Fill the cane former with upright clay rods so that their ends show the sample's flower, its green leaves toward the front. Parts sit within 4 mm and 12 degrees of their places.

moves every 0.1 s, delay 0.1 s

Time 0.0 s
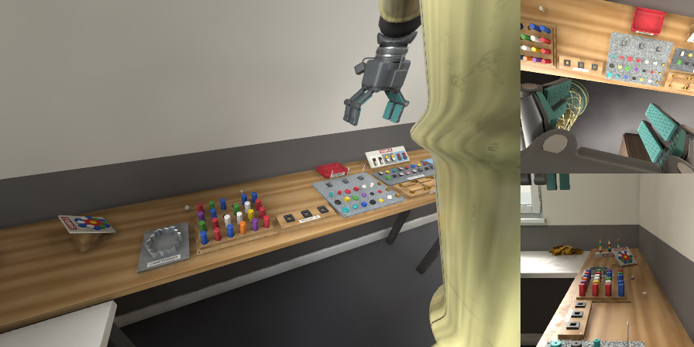C532 R575543383500600499598500519112e516462280

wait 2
R499504500499500500500
R497510500498501500500e504500503
R494516501496501499500e508499503
R492521500495501499500e510499505
R490526499494502499500e512499507
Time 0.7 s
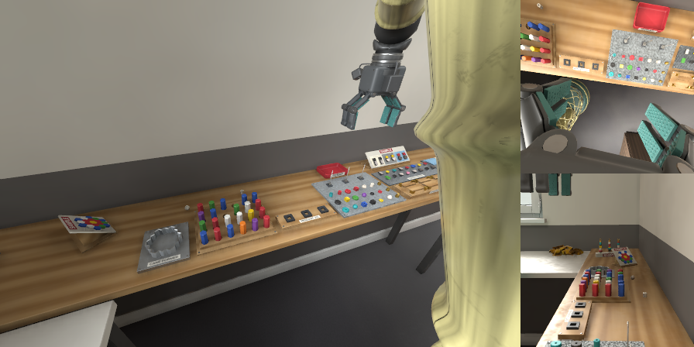C532 R573547383501600496598500518112e517462281

R487531499493502498500e515499509
R485535499493501497500e517499510
R482537497493501497500e520499511
R478538496493501496500e522499512
R475539495493500496500e524500513
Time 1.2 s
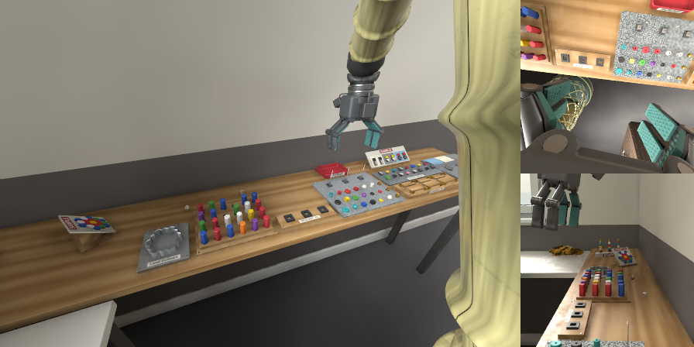C532 R566565382505598483599498515112e526461287

R472539494494499496500e526501513
R469537493496498496500e528501513
R466534492497497496500e529502513
R462531491499496496500e530503513
R460528491501496497500e531503512
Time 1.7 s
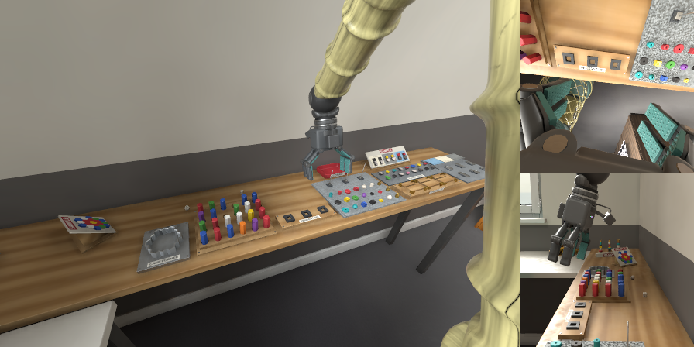C532 R550586378515595473598490519112e539462294

R458522491503496498500e532503512
R457518491505496500500e533504511
R456514490506495501500e533505511
R455509489507495503500e533506510
R454503490508496505500e532506508
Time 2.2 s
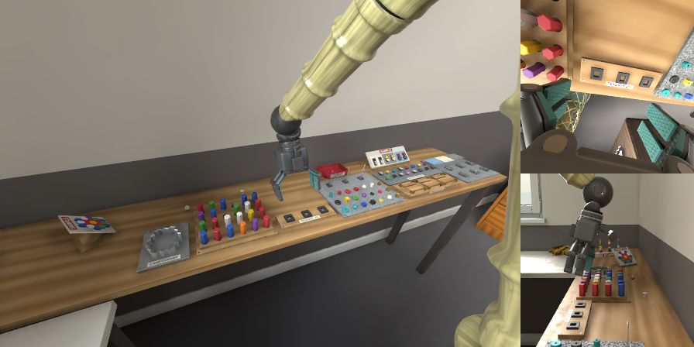C532 R526598373521596481595484527112e555465301

R456498490509497506500e531507508
R458495489509497506500e530507507
R460492489509497507500e528508507
R463490490508498508500e526508506
R467488491508498508500e524507505
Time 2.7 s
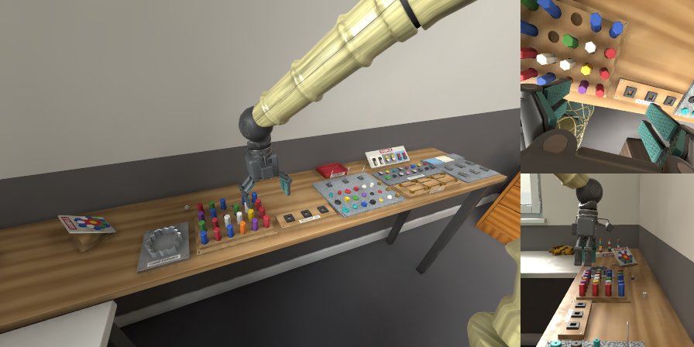C532 R502596368513599499594488531112e570468305

R471487491507498508500e522506504
R475487491506499508500e519505503
R480488492505500507500e516505503
R485490494503499505500e513505503
R489493496502499504500e509504502
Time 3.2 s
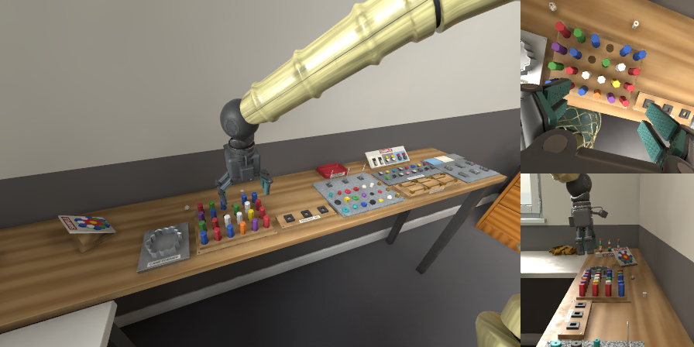C532 R488590363500599512595496532112e580471307

R493496498e505502501
Re503501501
R499500499500500501500
hold
hold
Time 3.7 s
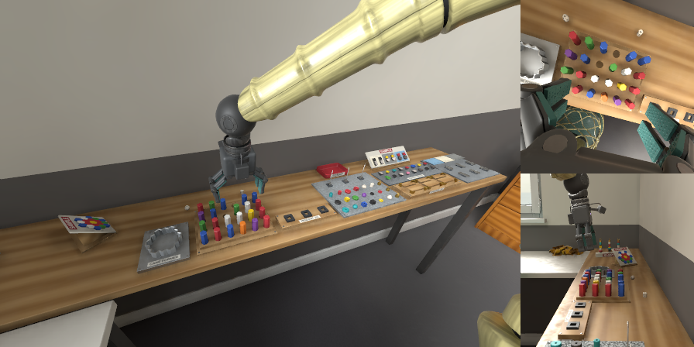C532 R484587362495599515595500533112e582472308

R497505499501500500460
R494512499503500500460
R490517498504500501460
R488520496505500502460e480495500
R489522496505500502460
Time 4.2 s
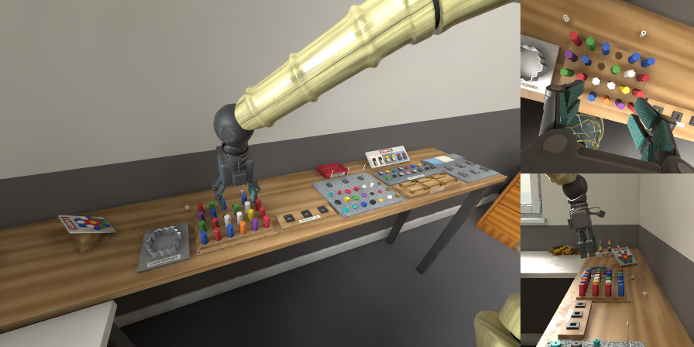C532 R481592361494598518595500533071e577471307

R489522497505500502470
R489520496505500502500
R490516496504500502500
R495511498503500501500
R498506500
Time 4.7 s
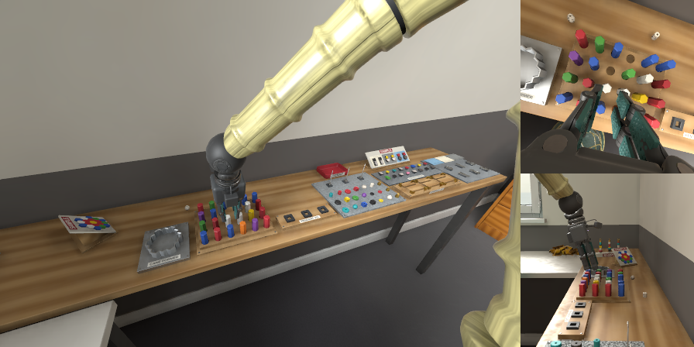C532 R475604359490596527595500532027e562467306

Re500501502
hold
hold
hold
hold
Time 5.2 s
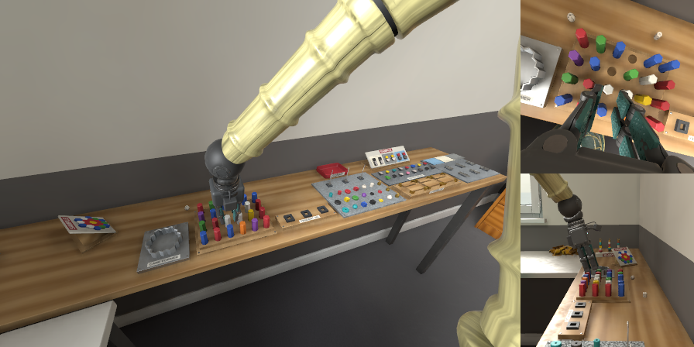C532 R475605359490595528595500532027e560467305

R499508500
R499515500
R499515500
R500511500
R500506499
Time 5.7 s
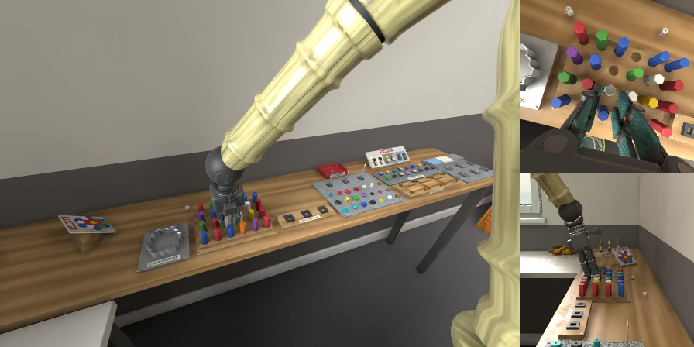C532 R475610359490596528595500533027e556468306

hold
R500500500
R501500500500500500488
R500500500
hold
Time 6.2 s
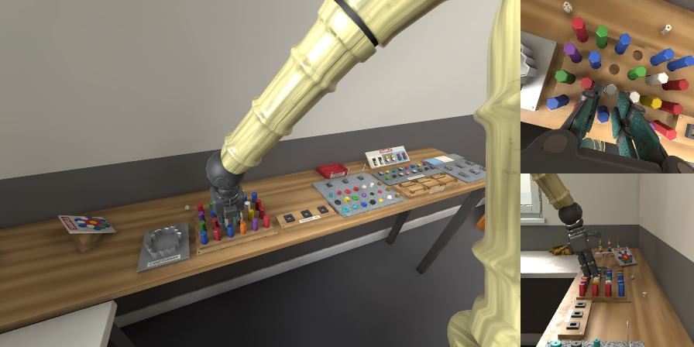C532 R474612359490595528595500533027e554468307

hold
hold
R500500500500500500496
hold
hold
R500493500
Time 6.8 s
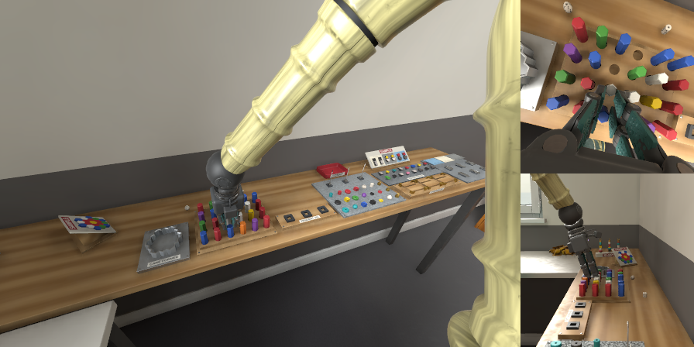C532 R474612359490596528595500533017e553468307

R500484500e517500498
R500474499
R499468499
R494469498
R487475496e507498496
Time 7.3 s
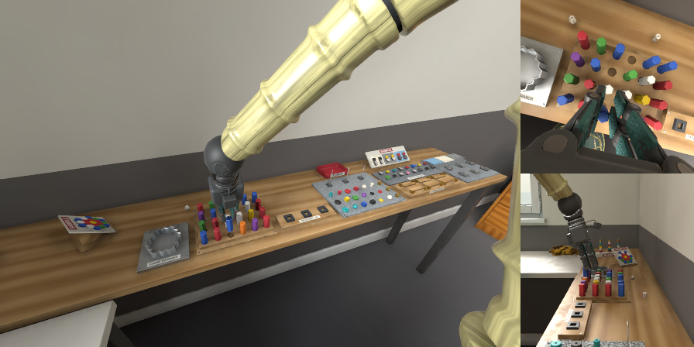C532 R474601359490595528595500533017e562467304

R474486492e489499500
R463494489
R456499486
R454500485e461500500
R454501485e462502502
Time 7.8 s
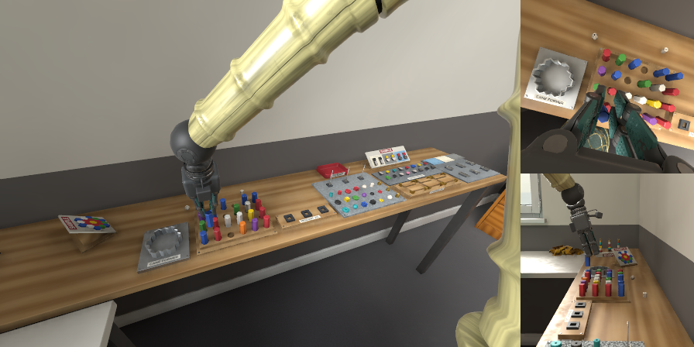C532 R461594355491596528595500532017e553465302

R455501486
R454502485
R455502485e464505499
R462501487
R470501491
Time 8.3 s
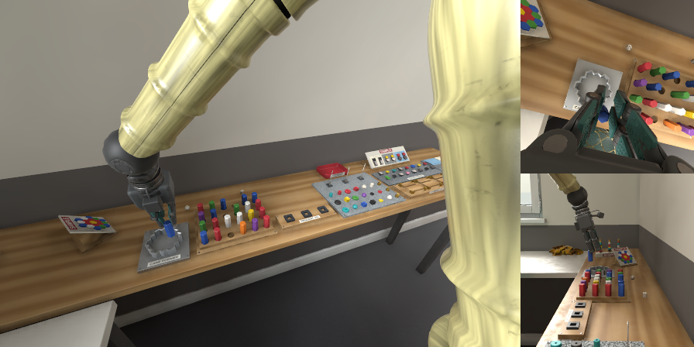C532 R433595346491596528595499532017e531467302

R480500494
R490500496
R497500499
R500500500500500501500
hold
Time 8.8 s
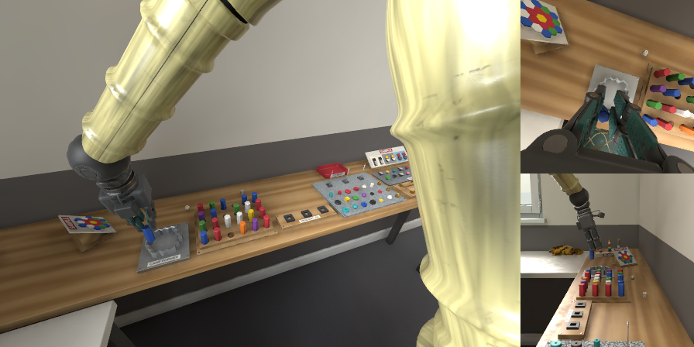C532 R424595342490596528595500532017e523468300

hold
hold
R500506500
R500513501499499500500
R500519501e492506508
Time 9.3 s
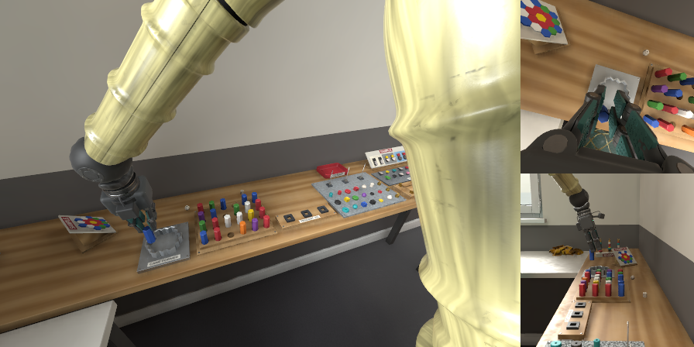C532 R424597343490595528595501533017e522468301

R501522501e489506505
R500522500e486505502
R500519500e487505501
R500515500e490504501
R500510499e493503500
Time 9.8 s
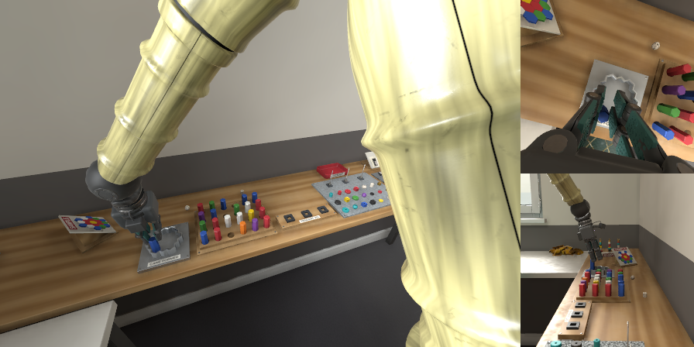C532 R424608343490596527594501533017e516471303

R500505499e496501500
R500502499500500500510e498500500
R500501500500501500506
hold
hold
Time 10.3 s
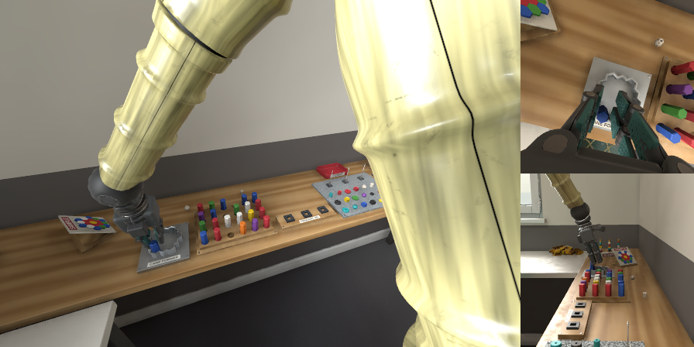C532 R424611343490596527595501533024e514472303

hold
hold
R500490499
R501481499
R503481500e516496501
R507487502500499500503
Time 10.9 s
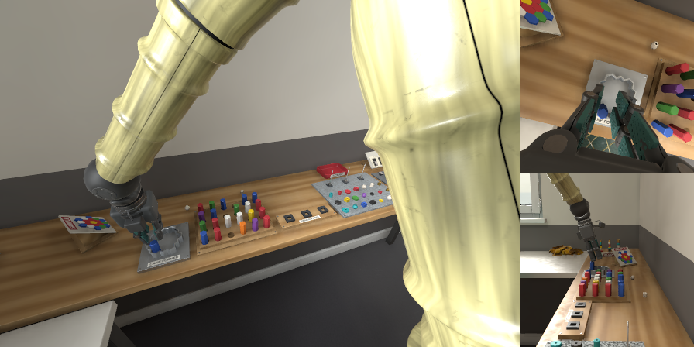C532 R424605343489596527595501532024e516471302

R517493506
R527497509
R533500510e524495502
R534502510500500499500e525496503
R534503510e525497503
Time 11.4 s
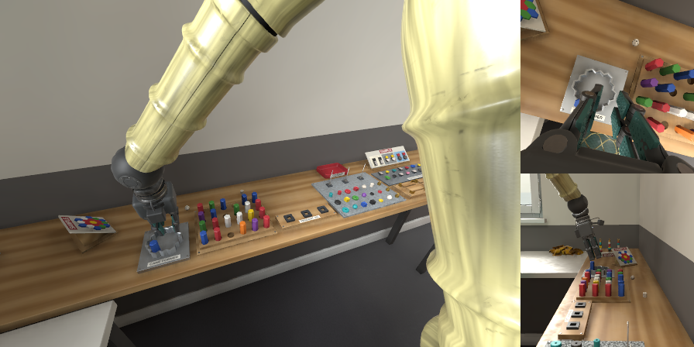C532 R437603347489596527594501533027e528468303

R534503510e524497502
R532503510e522497501
R528503509e519498501
R519502505e513499500
R510500503e507500500
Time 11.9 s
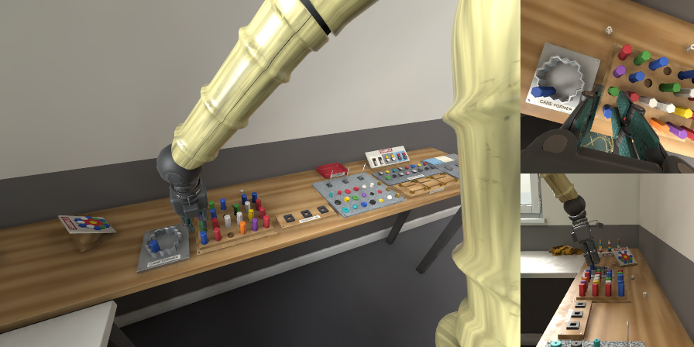C532 R454605352490596527594501533027e541467304

R504500501e502500500
Re499500500
hold
hold
R499508500
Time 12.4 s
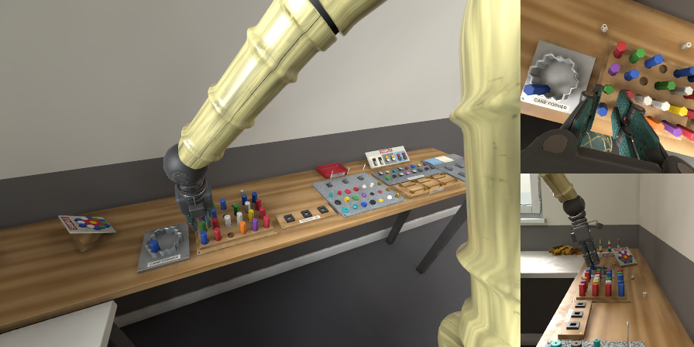C532 R456605352490596527594500533027e543467304

R500515500
R500516500e487503502
R500511500e491503502
R500506499e494502501
R500503499e497501501
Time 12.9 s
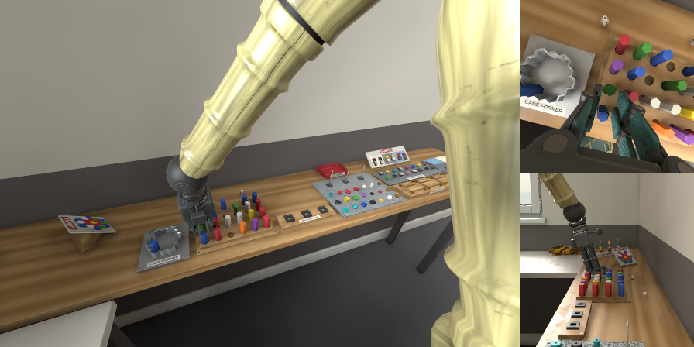C532 R456611352490596527594500533027e538468305

Re499500500
R500500500
hold
R500499500500500500488
R500500500
hold
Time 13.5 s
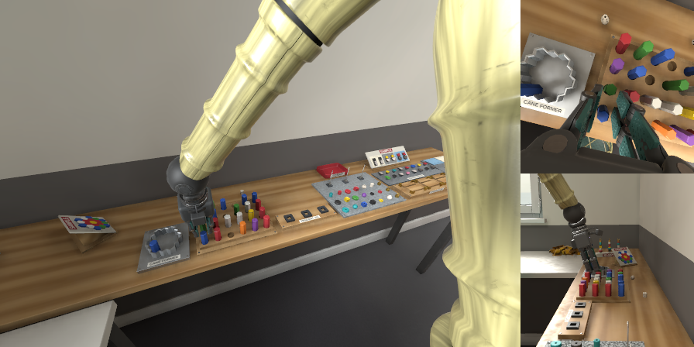C532 R456612352490596527594500533025e537468305

hold
hold
R500500500500500500496
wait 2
R499493500
R499485499e511498498
R497476498e517496497
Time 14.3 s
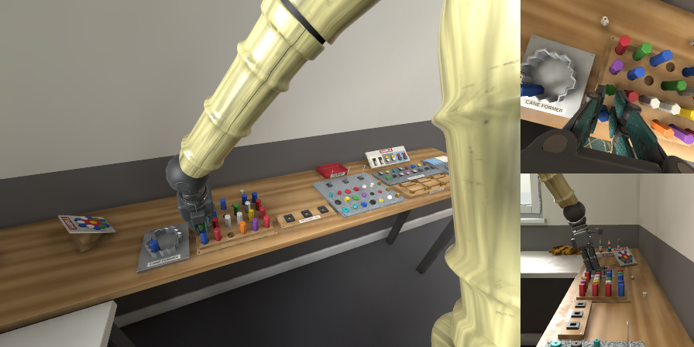C532 R456610352490596527594500533017e538468305

R493470498e517496495
R484471496e508497495
R476477493e495499496
R469484491e485500497
R467491490e478502499
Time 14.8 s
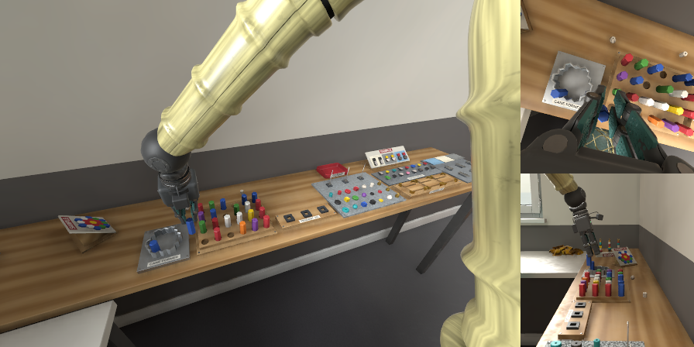C532 R447595350490596527594500533017e543466302

R469497491500500500500e475503499
R472500492e476503499
R480502494500500500500e483503500
R489502497e490502500
R496501499e497501500
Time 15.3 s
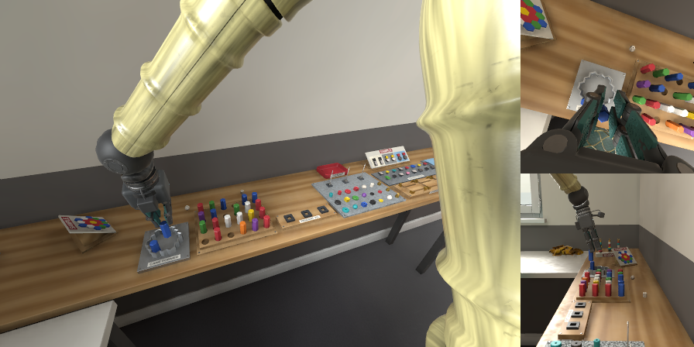C532 R433595346491596527594499533017e531467302

hold
hold
R500506500
R500513500
R500519500
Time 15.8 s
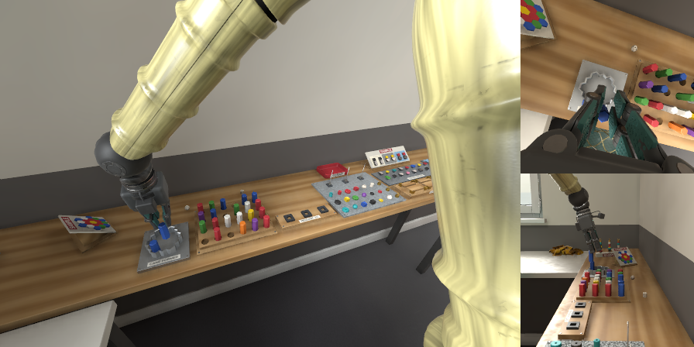C532 R432596346491596527594500533017e529467302

R500522500e485505504
R500522500e485506504
R500521500e486505502
R500515499e490504501
R501509499e493502501
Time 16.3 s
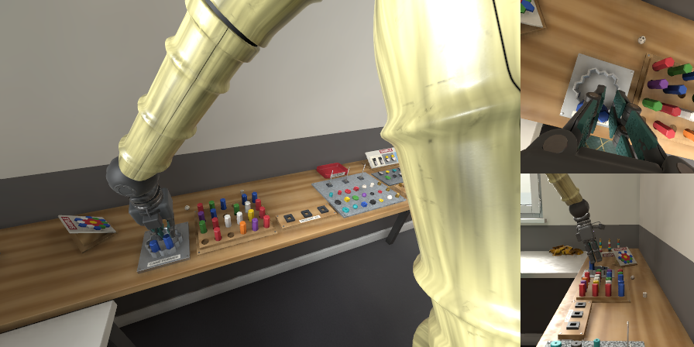C532 R432608346491596527594499533017e522470303

R501504500e496501500
R500502500500500500510e498501500
R500501500500500500506e499501500
R500500500
hold
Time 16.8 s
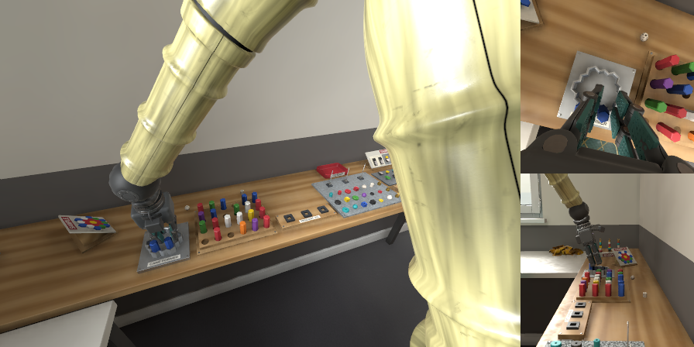C532 R433610346491596527594499533024e520471303

hold
hold
R500490500
R500482500
R502482501e514496500
R505488504500500500503e514498503
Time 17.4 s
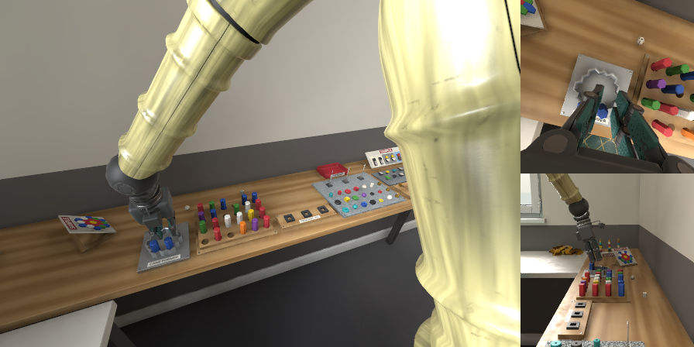C532 R433605346491596527594500533024e522469303

R514495513e516500506
R522499520e519501509
R527501523e522502511
R528503525e523503511
R526504523e521503511
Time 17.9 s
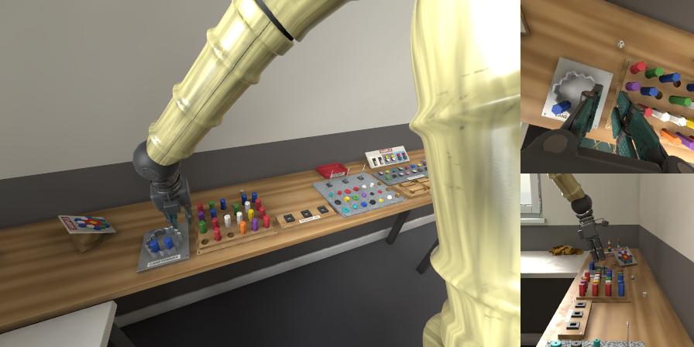C532 R441603353491596527594500533027e533469306

R523504520e518503509
R515502513e511501505
R508501507501501500500e506500502
Re502500500
hold
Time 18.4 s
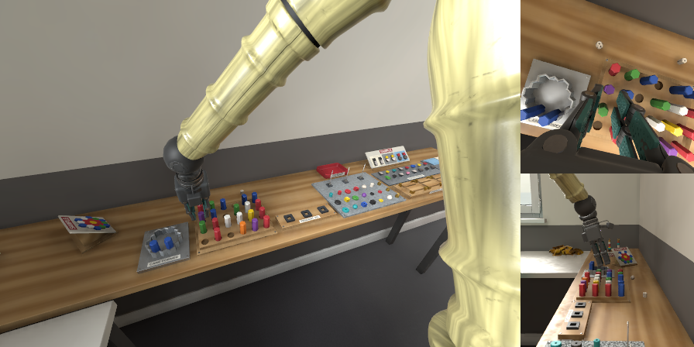C532 R452605363491596528595500532027e541471311

R500499500
hold
hold
hold
R500508500500498500500
R499516500500496500500
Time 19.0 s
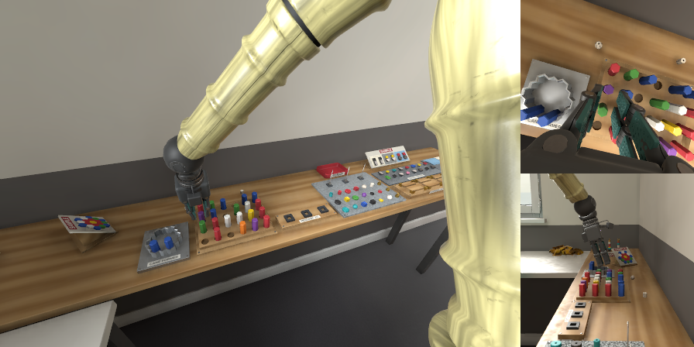C532 R452605363491596528595500532027e541471311

R499516500
R500511500500499500500
R500506499
hold
hold
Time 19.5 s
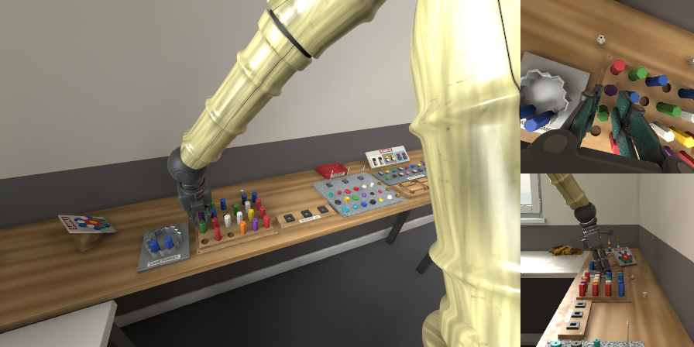C532 R452611363490596527593500536027e538472313

R500500500500500500488
hold
hold
hold
hold
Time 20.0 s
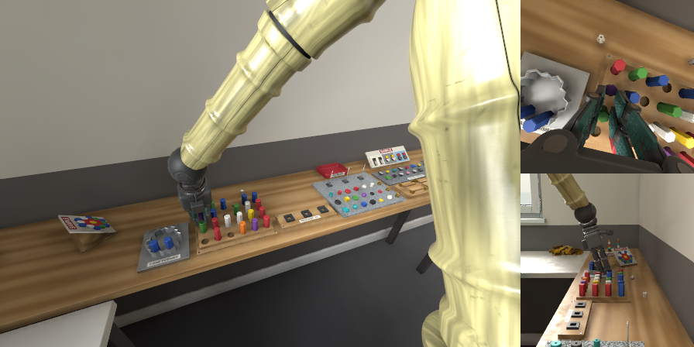C532 R452612363490596527593500536018e538472313

R500500500500500500496
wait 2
R500493499
R499485499
R495475497
R489469495e512494494
R481472490e502495494
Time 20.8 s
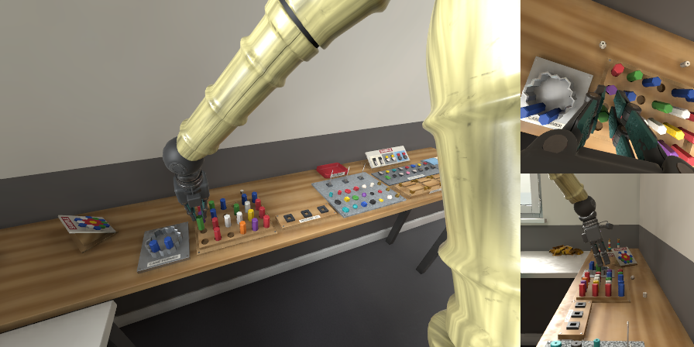C532 R450603362490596528593500536018e541471311

R473479485500501500500e488496492
R467486483e479498491
R465491482500501500500e475499492
R466494482500501500500
R466497482499501500500
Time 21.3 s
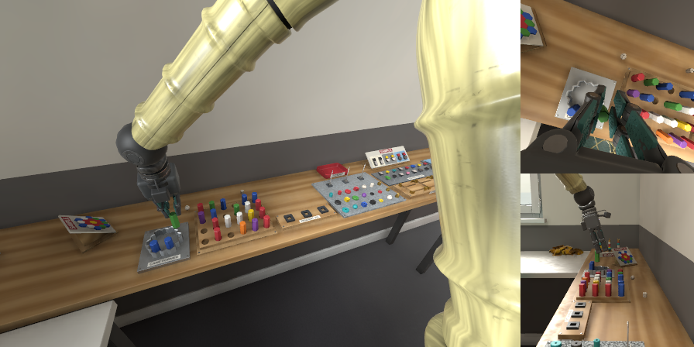C532 R434594353491596528594499534018e534469306

R468500484500501500500
R473503486e477503495
R482502490
R491501495
hold
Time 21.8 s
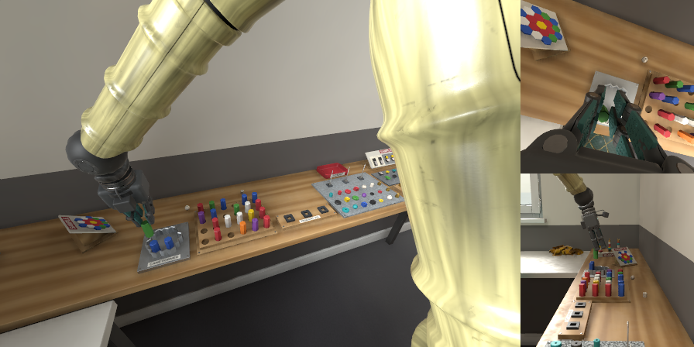C532 R420595346491596528594499533018e521470303

R499500500
R500500500
hold
R500501500
R500506500
R500512499
R501519499
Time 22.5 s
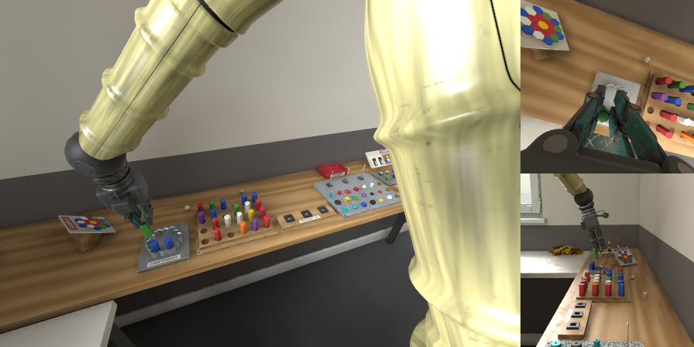C532 R420596346491596528594499533018e519470303

R501522500
R500522500
R501520500e489506504
R501515500e492505504
R500510499e494503501
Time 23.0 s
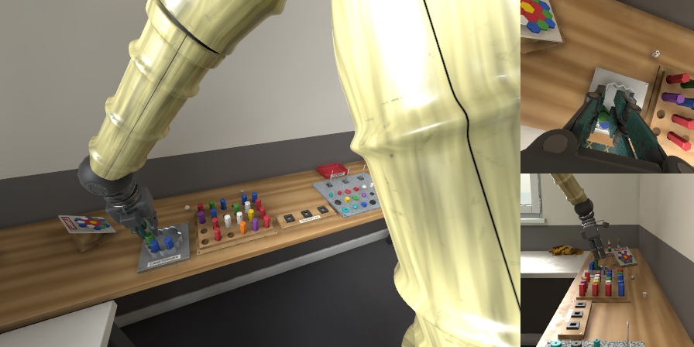C532 R420607346491596528594499533018e513473304

R499505499
R500501499500501500510
R500500500500501500506
hold
hold
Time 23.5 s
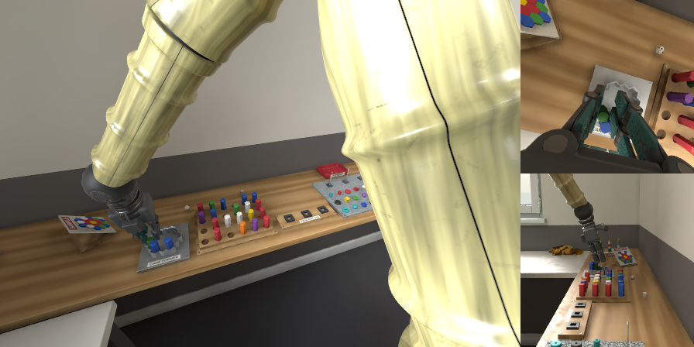C532 R420610346491596528595499532024e511474304

hold
hold
R500490500
R500482500
R502482502
R504488506500500500503
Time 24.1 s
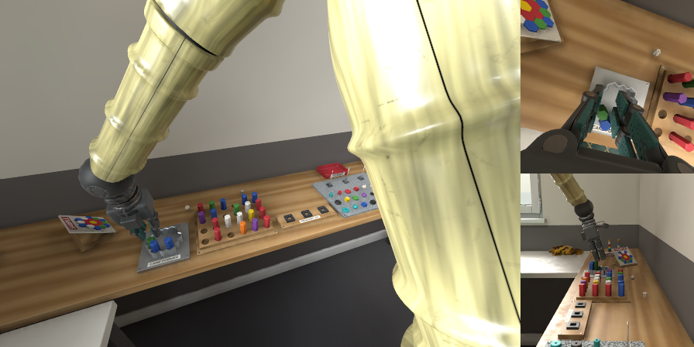C532 R420607346491596528595499532024e513473303

R509494515
R516497524e519504517
R521499531e522506521
R523500535e522506519
R522501534e521506518
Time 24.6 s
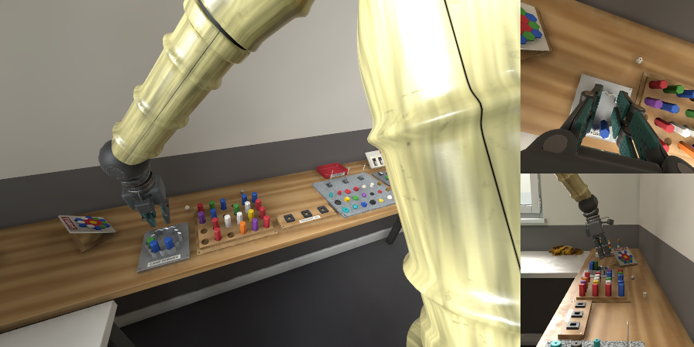C532 R427603356491596528595499533027e522473309

R522501534500500500500e520507517
R523503535
R523504535
R519503530
R516503525500500500500
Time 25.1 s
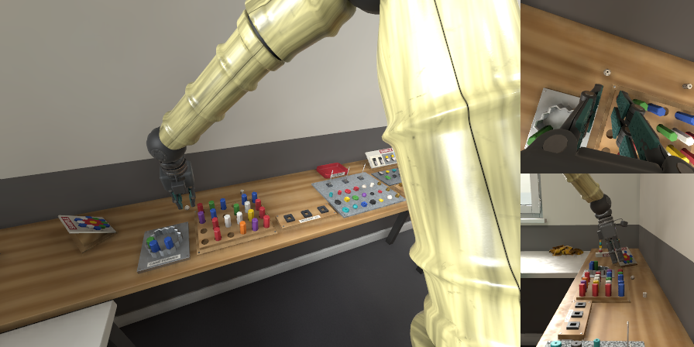C532 R439604375491596527594500533027e534477319

R511502517
R507501509
R502500503
hold
hold
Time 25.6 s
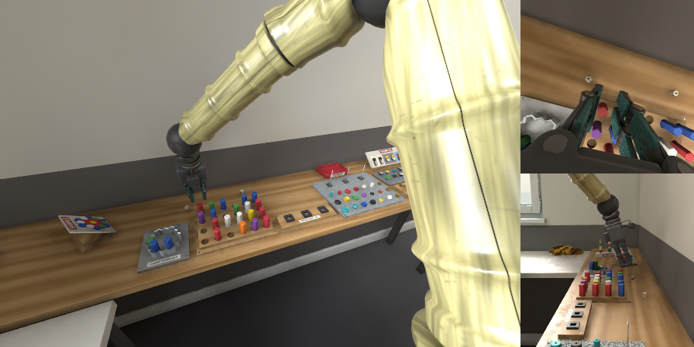C532 R445605384491596527594500533027e538480323

hold
hold
R500508500e499503504
R500516501e495505506
R500516501e493505504
